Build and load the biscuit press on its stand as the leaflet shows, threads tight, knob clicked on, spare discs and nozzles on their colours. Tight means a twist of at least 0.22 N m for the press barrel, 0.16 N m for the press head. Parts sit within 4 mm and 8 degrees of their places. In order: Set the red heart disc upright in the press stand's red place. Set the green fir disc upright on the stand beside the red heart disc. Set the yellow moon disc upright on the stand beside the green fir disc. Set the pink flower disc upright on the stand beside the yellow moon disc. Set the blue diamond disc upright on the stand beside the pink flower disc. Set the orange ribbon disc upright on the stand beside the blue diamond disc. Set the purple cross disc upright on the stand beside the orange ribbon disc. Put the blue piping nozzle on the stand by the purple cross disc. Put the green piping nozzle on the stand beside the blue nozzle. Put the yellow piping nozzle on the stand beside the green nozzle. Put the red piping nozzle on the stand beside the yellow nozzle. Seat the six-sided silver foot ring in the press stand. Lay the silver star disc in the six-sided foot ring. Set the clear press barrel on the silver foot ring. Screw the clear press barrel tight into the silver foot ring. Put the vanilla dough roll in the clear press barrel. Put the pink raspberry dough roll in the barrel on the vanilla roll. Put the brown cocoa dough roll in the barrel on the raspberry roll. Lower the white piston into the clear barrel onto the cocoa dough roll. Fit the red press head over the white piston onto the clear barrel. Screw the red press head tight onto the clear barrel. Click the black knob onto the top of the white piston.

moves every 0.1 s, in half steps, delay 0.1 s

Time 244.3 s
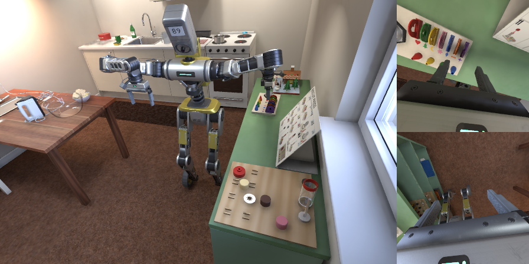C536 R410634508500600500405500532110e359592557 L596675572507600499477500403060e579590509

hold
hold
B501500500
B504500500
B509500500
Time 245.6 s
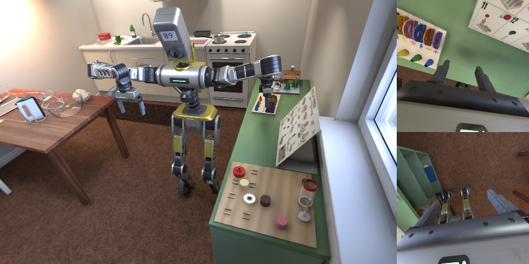C536 R402634483500600500405500532110e351592534 L588675547507600499478500403060e571590486

B560500501
B564500501
B567500501
B570500501
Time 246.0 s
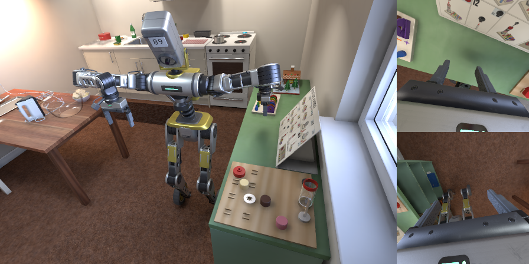C536 R395634461500600500405500532110e343592509 L580675525507600499478500402060e563590462

B571500501
B572500501
B573500501
B574500501
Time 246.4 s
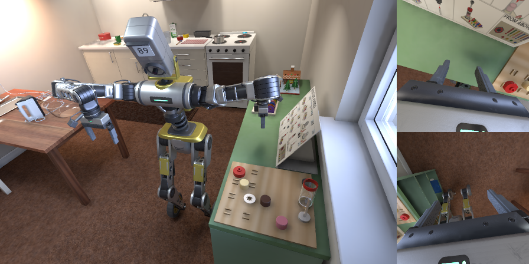C536 R384634428500600500405500532110e333592480 L569675493507600499478500402060e553590433

B573500501
B571500501
B569500501
B567500501
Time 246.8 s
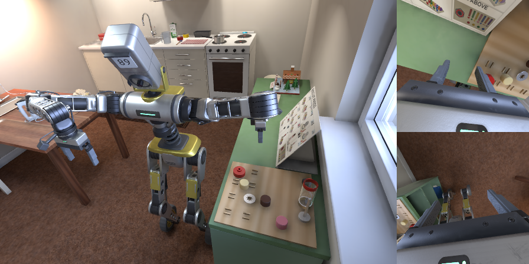C536 R374634397500600500405500531110e323592449 L560675463507600499479500402060e543590403

B564500500
B561500500
B556500501
B551500501
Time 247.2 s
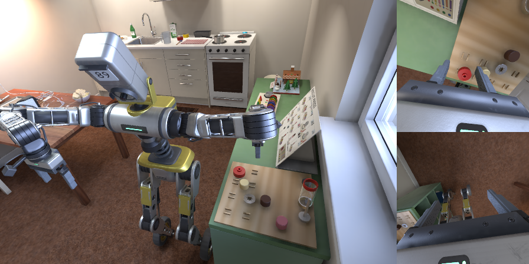C536 R367634374500600500405500531110e315592423 L552675440507600499479500402060e535590377

B546500501
B542500500
B536500500
B529500500
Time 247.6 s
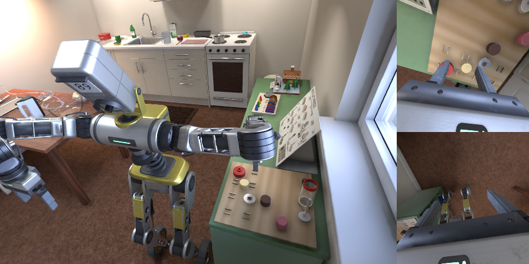C536 R360634353500600500405500531110e308592403 L545675419507600499479500402060e528590358

B522500501
B516500501
B510500500
hold
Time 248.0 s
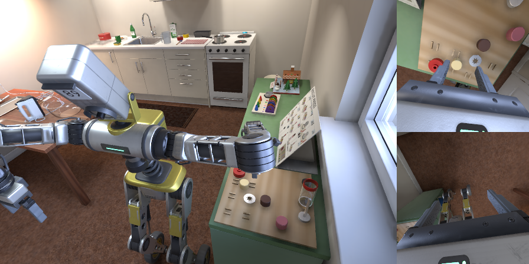C536 R357634344500600500405500531110e305592393 L542675411507600499479500402060e525590348

hold
hold
hold
hold
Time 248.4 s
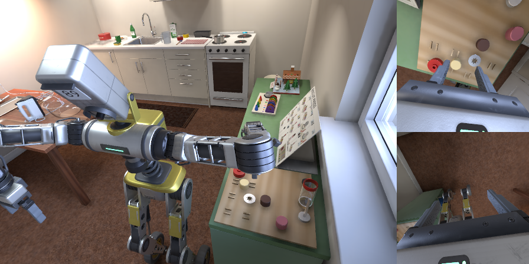C536 R357634344500600500405500531110e305592392 L542675411507600499479500402060e525590347

L497508495500504500500
L495518488501510502500
L492532477501516504500
L491546468503524505500
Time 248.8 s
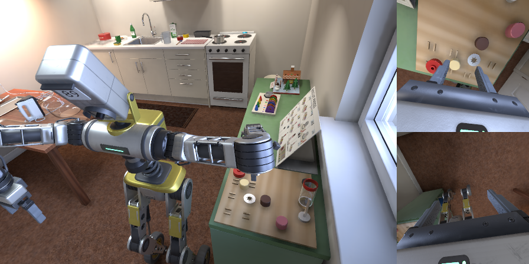C536 R357634344500600500405500531110e305592392 L541677409506600499474501403060e525589347

L489552466502526507500
L489550466502526507500
L491538472501520504500
L493526479499514502500
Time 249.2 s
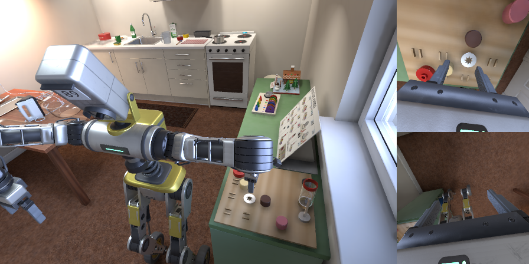C536 R357634344500600500405500531110e305592392 L539688402501600500457500410060e524589346

L497514489499508502500
L499506496
L501502498
hold
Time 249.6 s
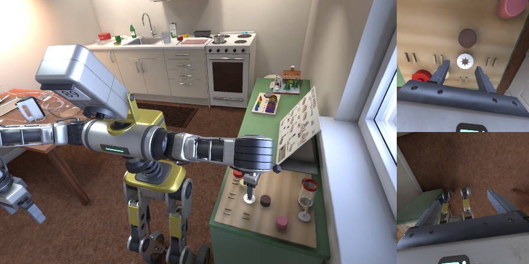C536 R357634344500600500405500531110e305592392 L539691399500600500452500412060e524589347

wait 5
L499500502
hold
hold
hold
L498506499
L494516498
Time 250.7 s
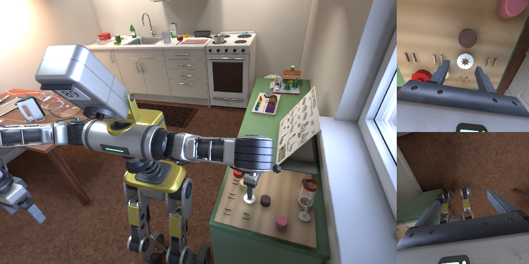C536 R357634344500600500405500531110e305592392 L538691400500600500452500412060e524589347

L491530495
L487540494502500499500
L489542495
L492538498
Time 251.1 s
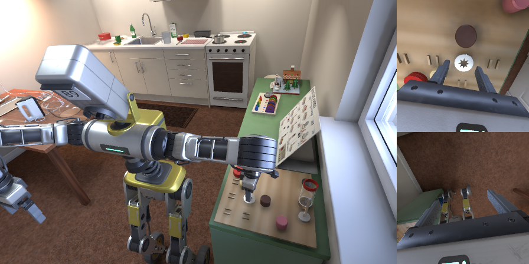C536 R357634344500600500405500531110e305592392 L536698399500600500452501412060e527591348

L498528499
L500518500
L500510500
L500506500
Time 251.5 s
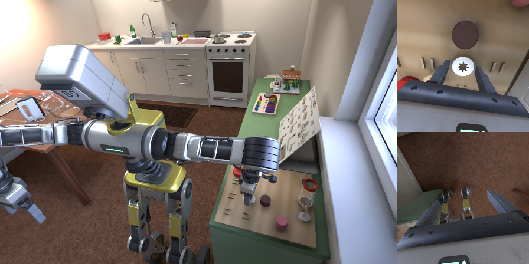C536 R357634344500600500405500531110e305592392 L536703399500600501452501412060e530594351

hold
hold
L500500500500500500497
hold
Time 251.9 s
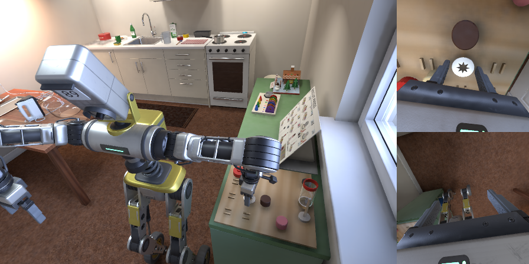C536 R357634344500600500405500531110e305592392 L536704398500600501452501412060e530594351

L500500500500500500497
hold
L500500500500500500497
hold
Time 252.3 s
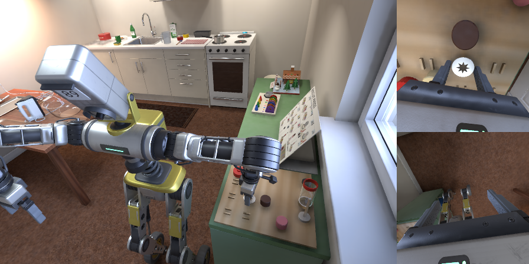C536 R357634344500600500405500531110e305592392 L536704398500600501452501412051e530594351

L500500500500500500497
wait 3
L500494500
L501484502
L504468509500502500500
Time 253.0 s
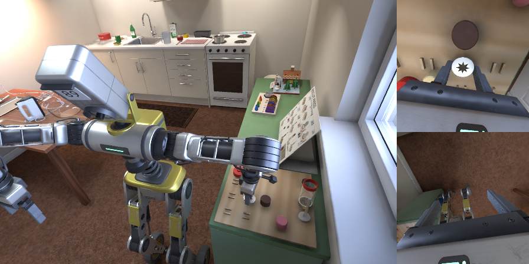C536 R357634344500600500405500531110e305592392 L536703398500600501452501412050e530594351

L505452518
L511440534500502500500
L516434546500504500500
L518430553e502512499
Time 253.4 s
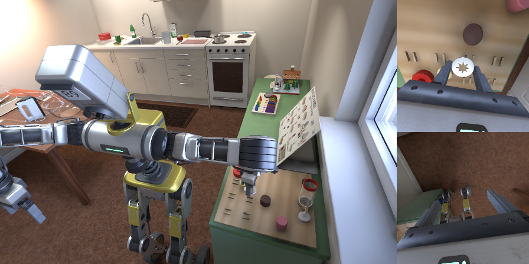C536 R357634344500600500405500531110e305592392 L537694403501600501451501413050e527591349

L519430556500504500500
L519434556500504500500
L518440553500504500500
L514456539
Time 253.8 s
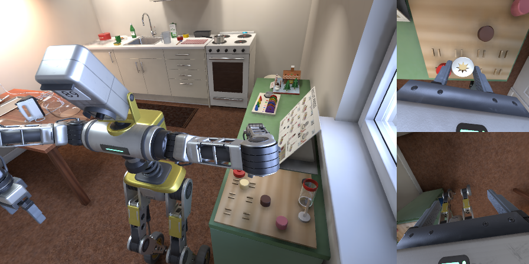C536 R357634344500600500405500531110e305592392 L541679414501600501449501414050e529594349

L508474523500502500500
L503488511
hold
hold
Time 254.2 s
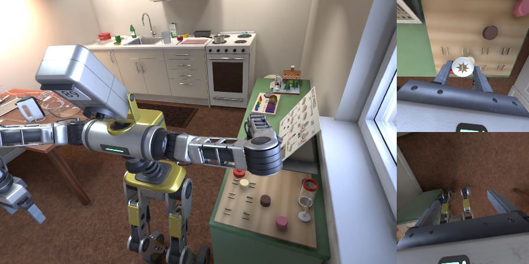C536 R357634344500600500405500531110e305592392 L543672420500600500447501415050e531596352

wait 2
B499500500
B497500500
B492500500
B485500500
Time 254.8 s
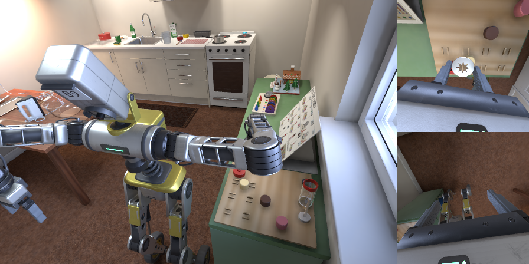C536 R358634345500600500405500531110e305592392 L543672421501600501447501415050e531596352

B479500500
B473500500
B468500500
B463500500
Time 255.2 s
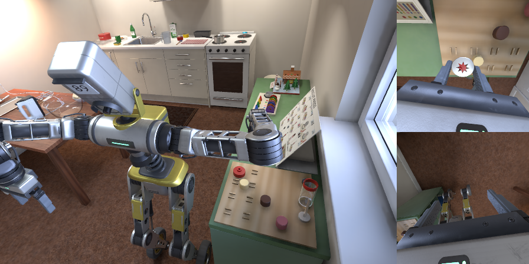C536 R361634354500600500405500531110e307592400 L546672430501600501447501415050e534596360

B457500499
B452500499
B448500500
B444500500
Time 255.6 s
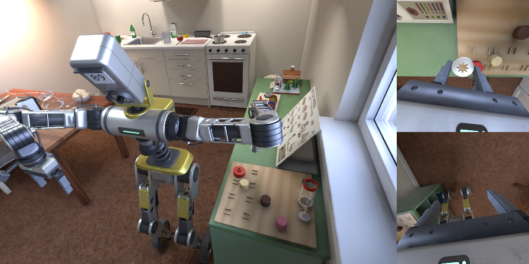C536 R366634372500600500405500531110e313592418 L552672448501600501447501415050e539596377

B440500500
B437500500
B434500500
B431500499
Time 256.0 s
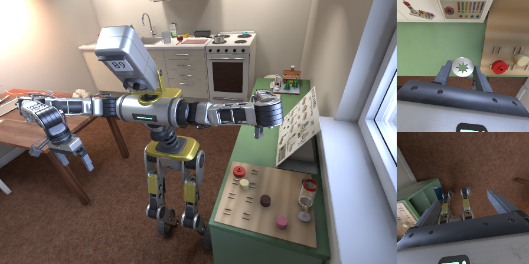C536 R373634394500600500405500531110e321592442 L559672470501600501447501415050e547596402

B429500499
B428500499
B427500500
B426500500
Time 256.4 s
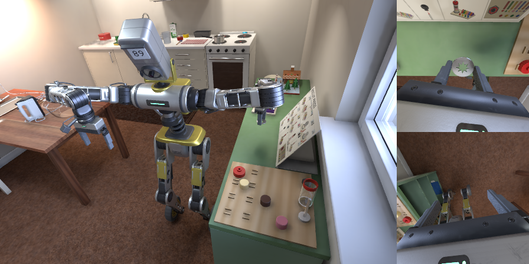C536 R384634427500600500405500531110e330592471 L570672502501600500447501415050e557596430

B426500500
B426500499
B427500499
B429500500
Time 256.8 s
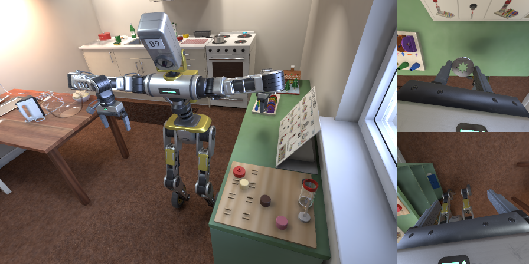C536 R394634457500600500405500532110e340592502 L580672533501600500447501415050e567596461

B431500500
B433500500
B436500499
B439500499
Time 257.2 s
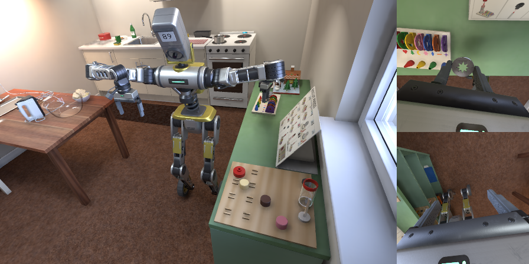C536 R403634486500600500405500532110e350592531 L590672561501600500447501415050e576596489

B443500500
B447500500
B452500500
B457500500
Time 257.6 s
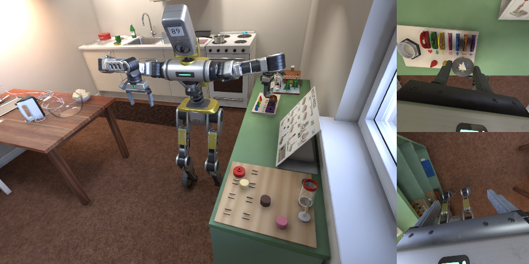C536 R411634509500600500405500532110e358592555 L597672584501600500447501415050e584596513

B462500500
B467500499
B472500499
B478500500
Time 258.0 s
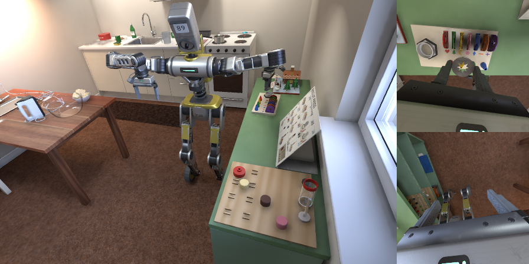C536 R416634524500600500405500532110e363592571 L602672599501600500446501416050e589596529

B484500500
B490500500
hold
hold
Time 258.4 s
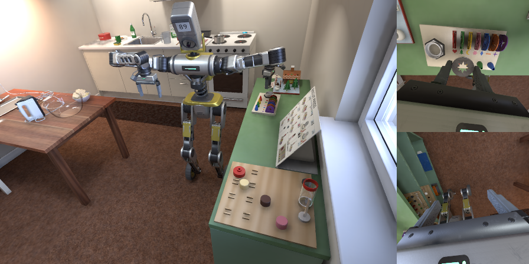C536 R418634530500600500405500532110e365592578 L604672604501600500446501416050e592596536

hold
L505508512
L511518528
L517532549
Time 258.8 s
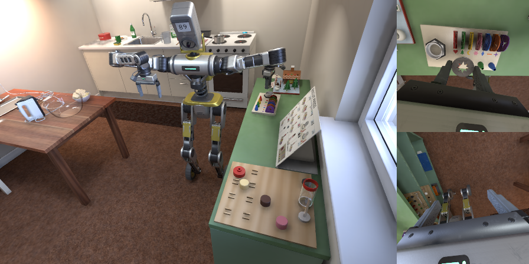C536 R417634529500600500405500532110e365592578 L605673606501600501446501416050e592597537

L525542565500502500500
L528548575
L526548574500502500500
L521540562
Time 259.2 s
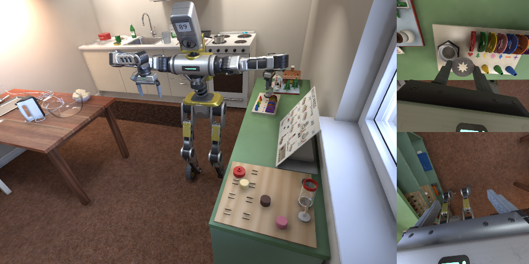C536 R418634530500600500405500532110e365592578 L610682620500600500446500416050e601608548

L517532549501502498500
L510520530
L504508514
L503502505
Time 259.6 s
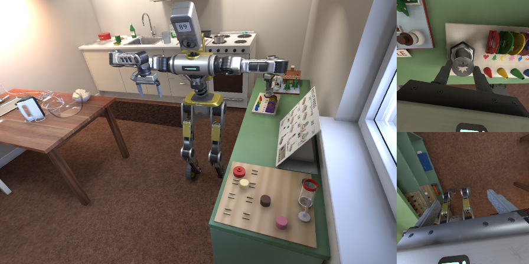C536 R418634530500600500405500532110e365592578 L613688629500600500445500417050e605619558

hold
hold
hold
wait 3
L502504499
